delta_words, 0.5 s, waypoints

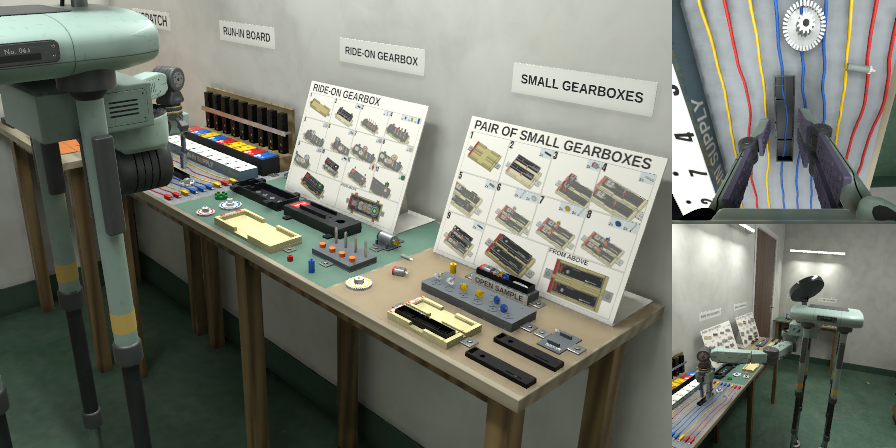R -469 595 1960, 0 100 0, -80 0 -61, 33. Base. Camera 628, 0 37 93, 100 1 0

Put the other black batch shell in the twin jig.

R down 7 tipaway 0 B500500500
